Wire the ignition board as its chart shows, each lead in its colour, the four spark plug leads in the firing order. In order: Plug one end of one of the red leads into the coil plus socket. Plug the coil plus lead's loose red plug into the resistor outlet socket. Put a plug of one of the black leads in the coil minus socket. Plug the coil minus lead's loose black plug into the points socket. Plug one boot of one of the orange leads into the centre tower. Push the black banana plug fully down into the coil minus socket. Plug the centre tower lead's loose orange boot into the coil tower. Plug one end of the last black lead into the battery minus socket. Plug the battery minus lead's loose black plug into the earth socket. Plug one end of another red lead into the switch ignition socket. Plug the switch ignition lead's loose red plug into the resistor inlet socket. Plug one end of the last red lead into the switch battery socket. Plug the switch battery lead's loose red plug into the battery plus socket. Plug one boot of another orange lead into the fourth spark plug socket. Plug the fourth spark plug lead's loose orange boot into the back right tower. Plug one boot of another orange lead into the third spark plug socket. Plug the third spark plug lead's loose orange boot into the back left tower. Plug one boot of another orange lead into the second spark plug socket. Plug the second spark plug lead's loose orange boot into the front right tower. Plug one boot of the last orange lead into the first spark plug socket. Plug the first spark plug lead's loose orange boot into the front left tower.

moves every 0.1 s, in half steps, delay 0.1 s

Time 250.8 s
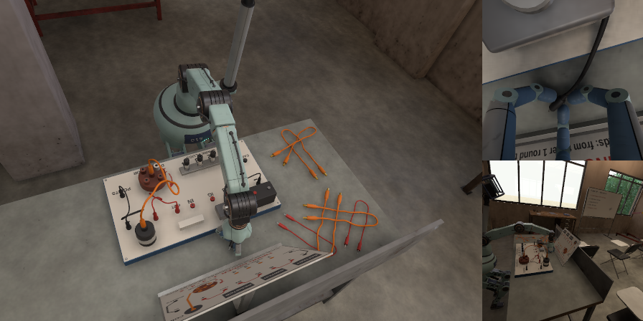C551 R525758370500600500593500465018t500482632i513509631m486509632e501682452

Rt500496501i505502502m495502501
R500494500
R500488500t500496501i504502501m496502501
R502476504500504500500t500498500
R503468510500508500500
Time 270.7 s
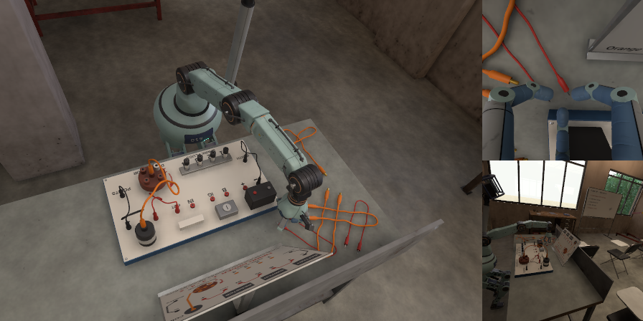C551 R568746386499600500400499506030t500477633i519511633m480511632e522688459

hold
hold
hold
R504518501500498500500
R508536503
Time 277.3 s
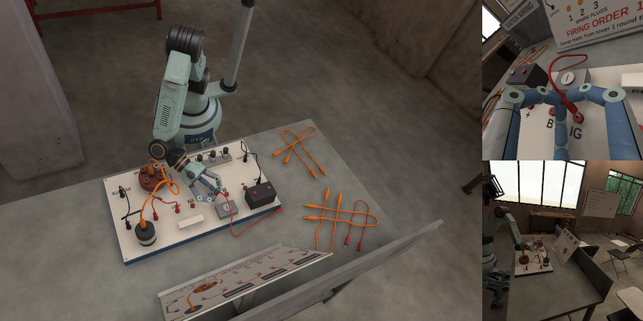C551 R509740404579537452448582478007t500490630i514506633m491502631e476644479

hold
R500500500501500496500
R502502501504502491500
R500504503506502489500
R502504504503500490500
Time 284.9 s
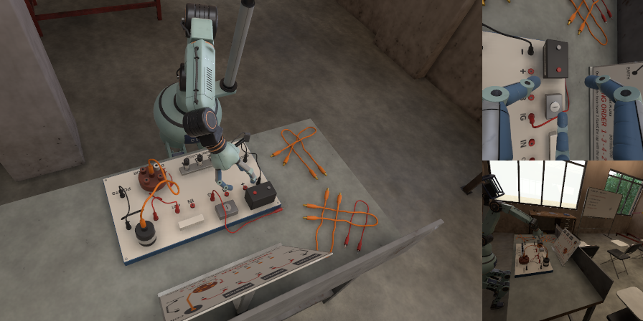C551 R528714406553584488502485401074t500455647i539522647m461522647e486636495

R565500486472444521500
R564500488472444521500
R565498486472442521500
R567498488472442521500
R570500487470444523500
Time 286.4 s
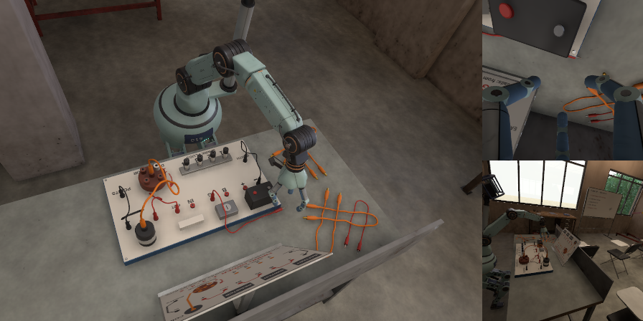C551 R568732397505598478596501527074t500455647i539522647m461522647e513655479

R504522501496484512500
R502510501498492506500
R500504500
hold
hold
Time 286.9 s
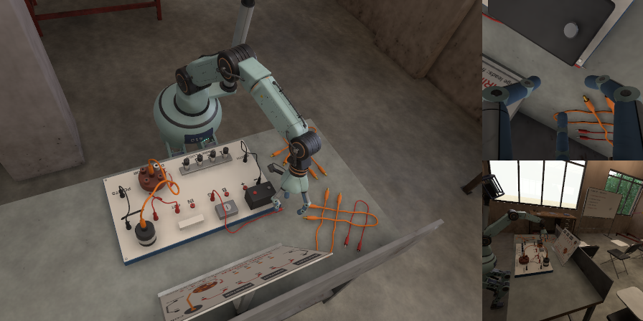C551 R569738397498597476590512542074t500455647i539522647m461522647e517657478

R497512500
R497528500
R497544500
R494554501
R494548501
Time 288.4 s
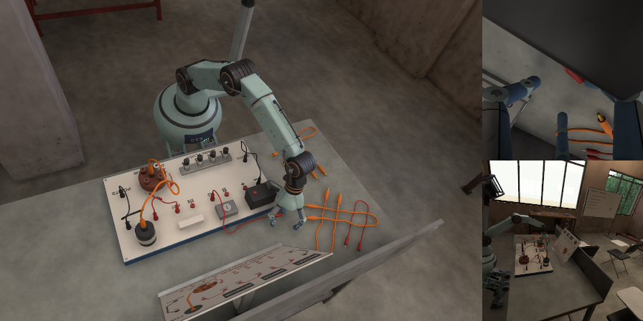C551 R568753389498597476590512541074t500455647i539522647m461522647e519667471

R493498462
R494496471
R496490482t500504496i496498496m504498496
R498472493500500500500t500506499i492496499m508496499
R499462502503500500500t500503497i496498496m504498496
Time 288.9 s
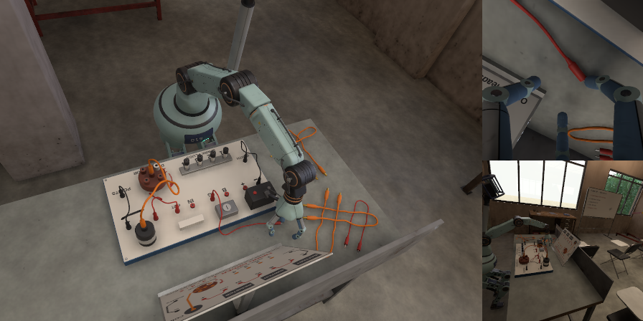C551 R566751381498597476590512541072t500456646i538522646m462522646e520673466

R500468507508500499500t500504494i497498494m503498494
R502484511513498500500
R502494514517498500500t500504494i498499494m502499494
R501500516520498500500t500507493i497498494m503498494
R501500516520498497500t500508494i496498494m504498494
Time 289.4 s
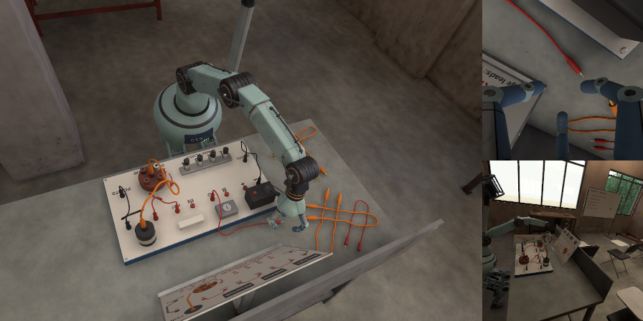C551 R566745383499599485590508543057t500463638i532518638m468518638e520675465

R501500516520498497500t500508496i491495496m509495496
R501500516518498499500i496498498m504498498
R501502516518498499500t500504500i495497499m505497499
R500502513516498499500t500504500i496497500m505498500
R501502508513498500500t500504500i496498500m504498500
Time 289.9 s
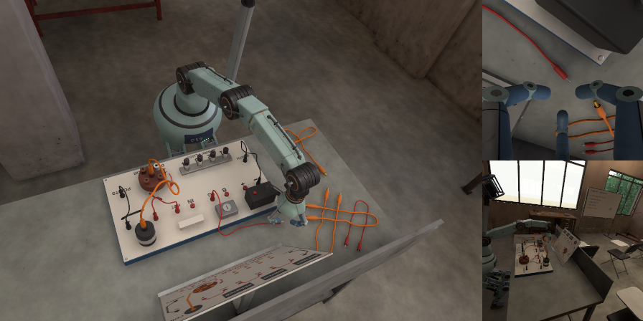C551 R567745388500600503589498545039t500474632i524514632m476514632e521684460

Rt500504499i499500499m501500499
Rt500507497i494497496m505497496
Rt500500499i497498499m503498499
Rt500503498i491495496m509494496
R500500500t500499501i499499501m501499501
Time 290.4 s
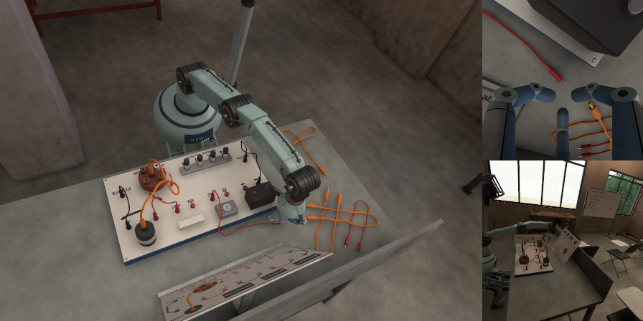C551 R567745389500600509589496546025t500481630i518510630m482511630e522691458

R497500500500492500500t500498502i503502502m497502502
R497500500498482499500i505503503m495503503
R496500499497468498500
R493500500497454498500
R490500500497442498500
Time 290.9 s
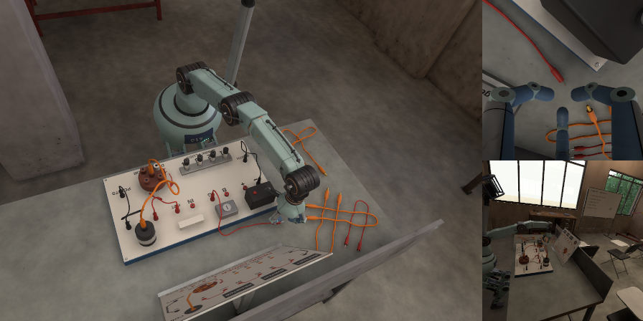C551 R566745389500600508581495558028t500478632i519511632m481511632e521688458

R488502499497432498500
R488502499495430496500
R490502500495430496500
R490500500495428496500
R490502500496428499500
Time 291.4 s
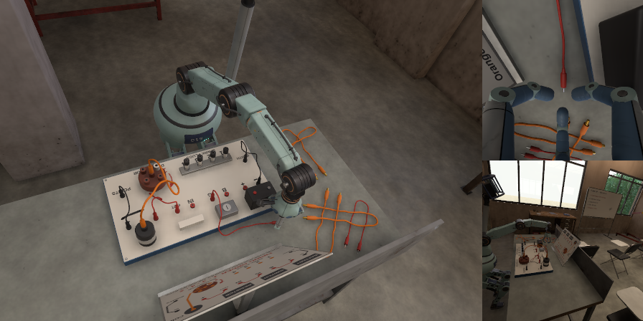C551 R563746389500600504532496595029t500478632i519511632m481511632e519681461

R490500500496438499500
R493500500496448499500
R493500500496462499500
R496502499497476500500
R498500499500488500500
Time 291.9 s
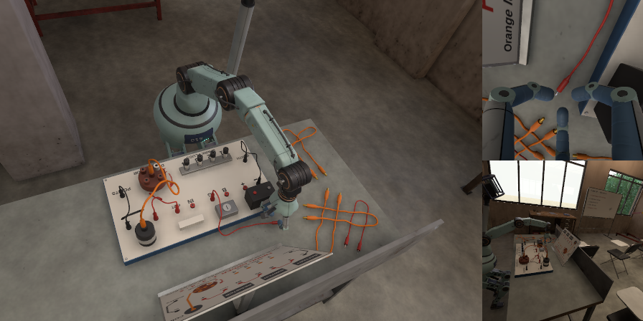C551 R561746389500600500478500598029t500478632i519511632m481511632e517675463

hold
hold
hold
R498518503
R496538505
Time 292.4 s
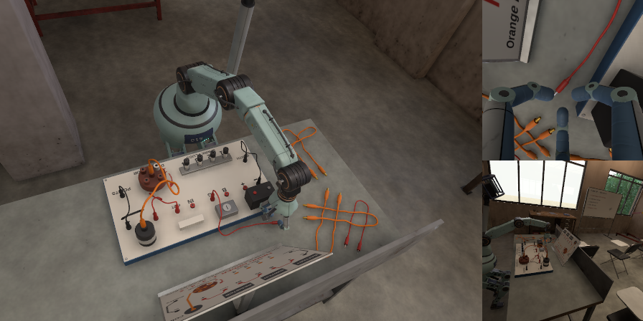C551 R561746389500600500473500596029t500478632i519511632m481511632e517675463

R495550506
R495552506
R498538503
R499522502t500501500
R500510500t500503499i497498499m503499499
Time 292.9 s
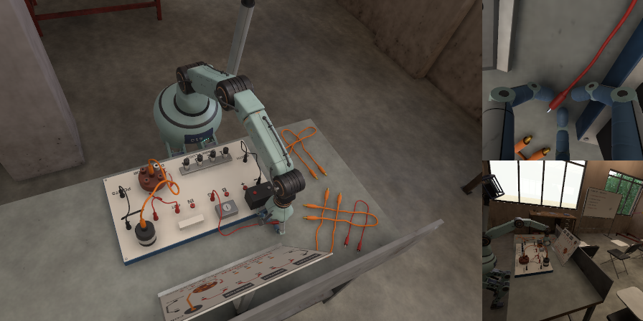C551 R560758390500600501473500596029t500478632i519511632m481511632e517675462

R500506500500498500500t500505500i497498500m504498500
R500504500i496498501
R500504500t500503501i497498501m503498501
R500504500t500503501i496498501m504498501
Rt500503500i496498500m504498500
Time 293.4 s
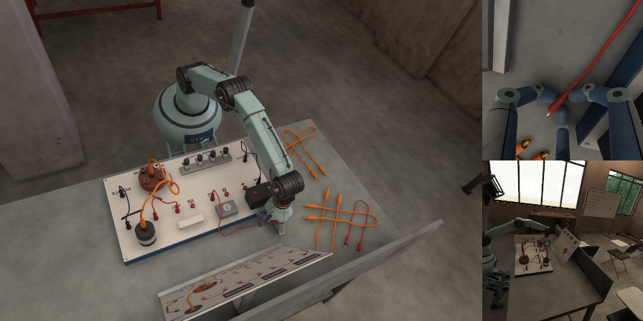C551 R560759390500600500472500596019t500483632i515509632m485509632e517676462

Rt500499500i496498500m502499500
R500506500t500501499i498499499m502498499
Rt500503498i496497497m504497497
Rt500505497i495496496m506496496
hold
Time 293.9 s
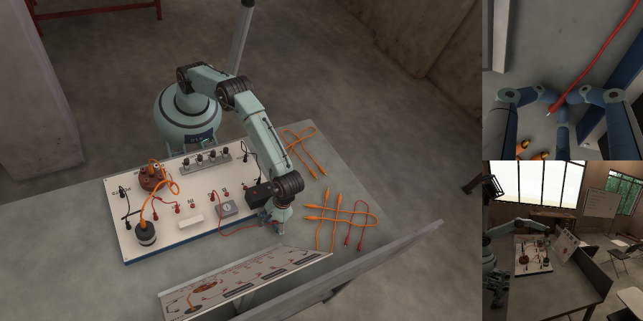C551 R560759390500600500472500596013t500484632i511507631m488508631e517676462

hold
hold
R500502500
R500494500
R500488500
R500482500
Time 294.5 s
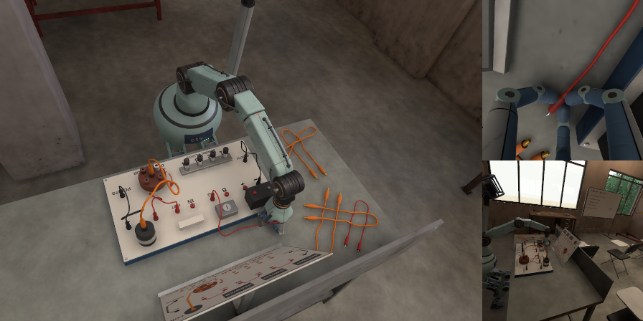C551 R560759390500600500472500596010t500485632i510506631m490507631e517676462

R500480500
R500478500
R500476500
R500476500t500505498m501496499
R500478500
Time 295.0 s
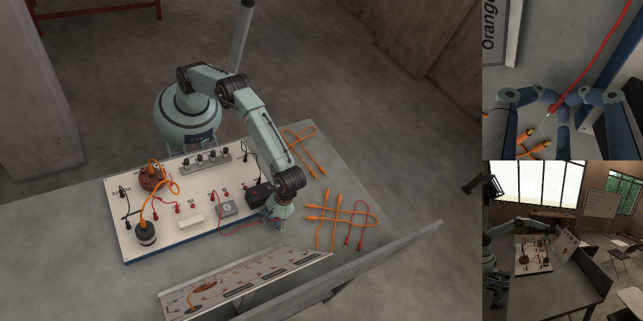C551 R560753390500600500472500596010t500485632i510506631m491507630e516674463

R500484500
R500490500
hold
R500498500
hold
Rt500505497i499497499
R500498500498502499500t500506496i498496498m503496497
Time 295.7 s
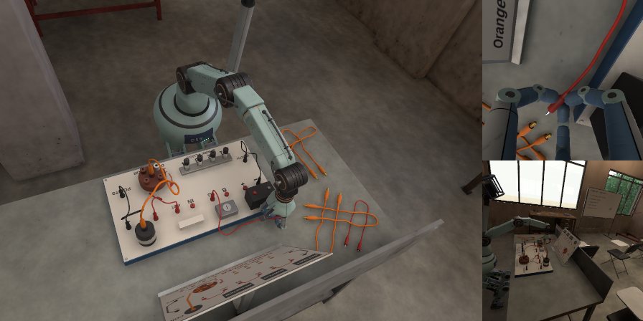C551 R560750390500600500472500596010t500485632i509507630m490507631e516673464

R498492499501508496500t500508495i495494496m506494495
R498480499502514491500
R497464498504524485500t500509494i494494495m507493495
R494450498505534476500
R493438500508546469500
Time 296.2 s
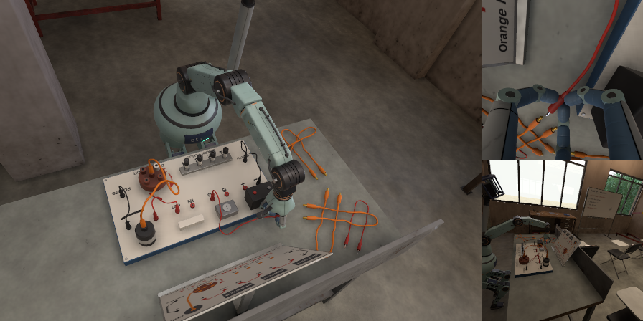C551 R560745390507600501483500599009t500485632i509506630m491507631e514670464

R491426498511554466500t500507496i498496498m501495498
R488424499514554465500
R483428500516556465500
R473436500520556467500i498495498
R463442502521556468500
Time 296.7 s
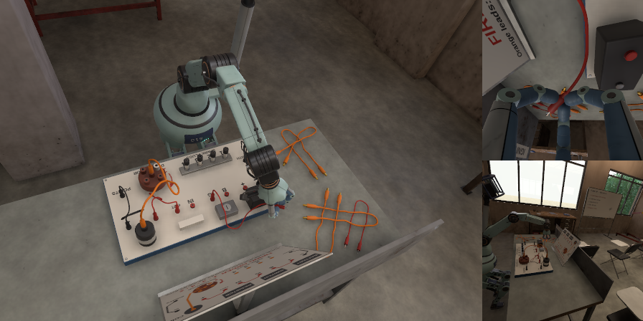C551 R558726390538593500531487594009t500485632i509506631m492507631e502658469

R454450505523556470500
R446454509527556470500
R443460510527554470500
R443464510526554472500
R443470512530554473500
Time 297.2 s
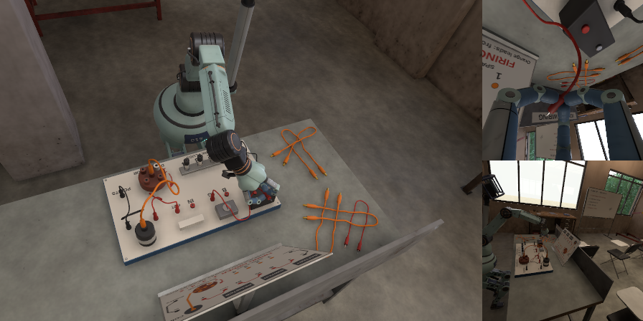C551 R545712391561579493565454560009t500485632i509506631m492507631e491646479

R444480518532552471500
R443492522533552472500t500508495i497495497m501494497
R444500525535552474500m502494497
R445506526535552474500t500509494i496494496m503493496
R444510528533552472500t500510494i495493496m504492496
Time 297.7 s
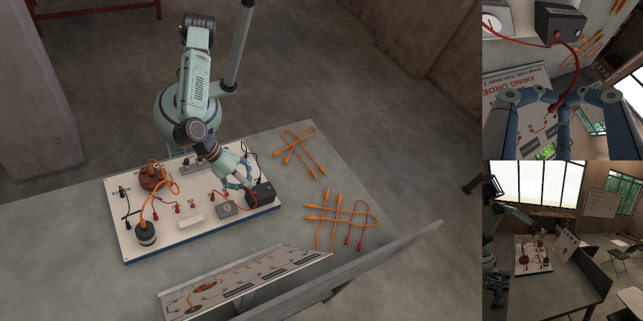C551 R530707396574565479567426506008t500485632i509506631m492507631e484638490

R444512528533552472500
R446512529533550472500
R447512528533550470500i495493495
R446516525531552468500
R448522519531552468500
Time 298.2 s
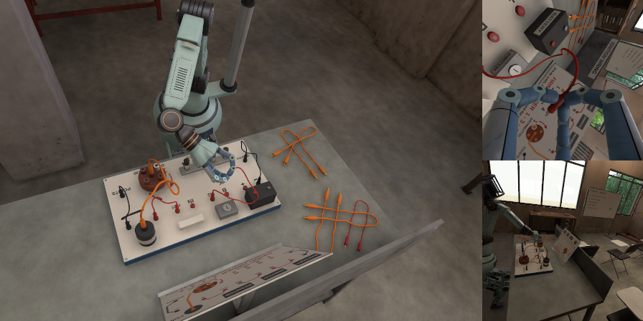C551 R515710403575553461534418454008t500485632i509506631m492507631e482633501

R452526514531550468500
R452534507531548468500
R453540502532548467500
R455544496532548464500
R456546492532548464500
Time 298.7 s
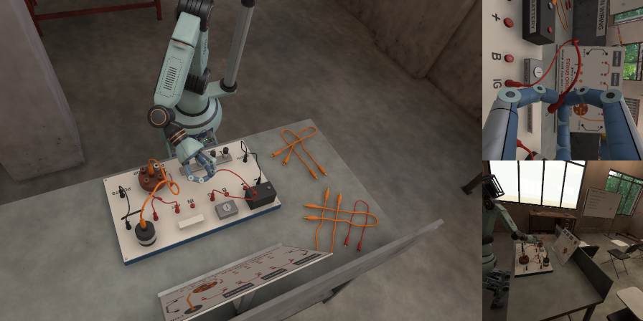C551 R501718405566546441480435427008t500485632i509506631m492507631e481632504

R463546482530548463500
R470548473529546462500
R476550465525542464500
R483550462522538467500
R490544467516528475500m503492496
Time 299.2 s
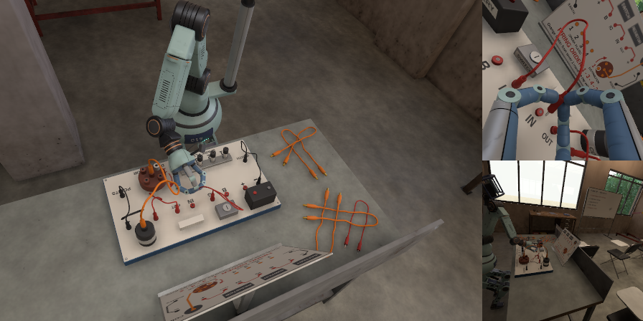C551 R491730399553543427431472433008t500485632i509506631m492507631e478636494

R494536475510520483500
R498524486506512489500t500509494i498494496m501493497
R499514494t500508495i499495498m499494499
R500506500
Rt500507497i495497497m505496496
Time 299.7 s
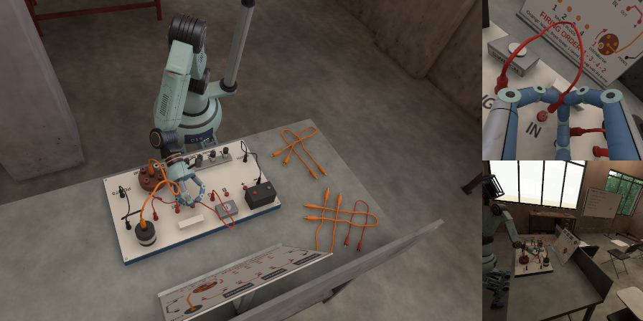C551 R489739393547543423418490444008t500485632i509506631m491506631e477640486

R500500500
hold
hold
hold
hold
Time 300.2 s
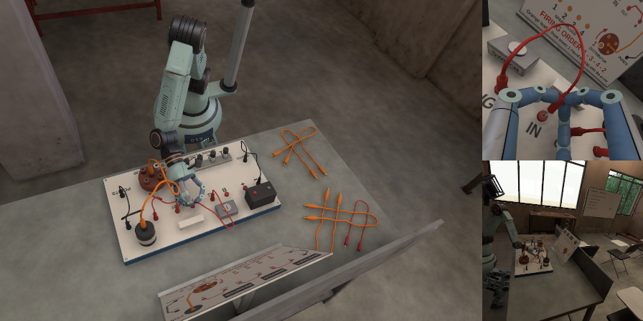C551 R489739393547543423418490444008t500485633i508507631m492507631e477640485

hold
hold
R500502503497500498500
R502504504492500497500
R502506504491500496500
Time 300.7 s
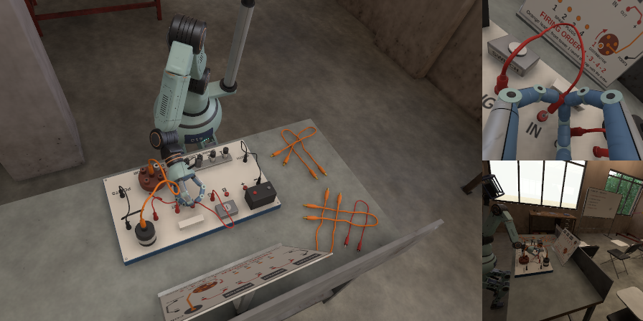C551 R489739393547541422418490444008t500485633i508507631m492507631e477641485

R500506503491500496500
R500508500
R500510497
R501508496
R500506497
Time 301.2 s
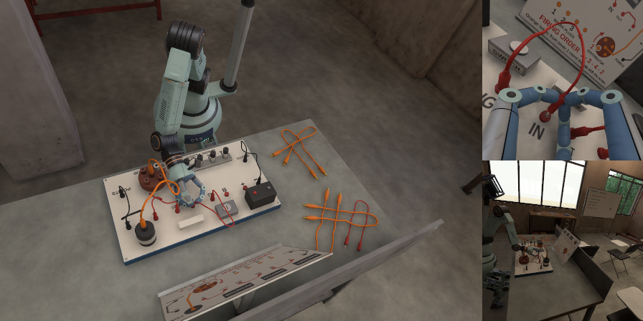C551 R489741393548536420417489445008t500485633i508507631m492507631e476643481

hold
Rt500507496i494494495m505494496
Rt500508495i493494494m505493495
Rt500509494i492493493m506493494
hold
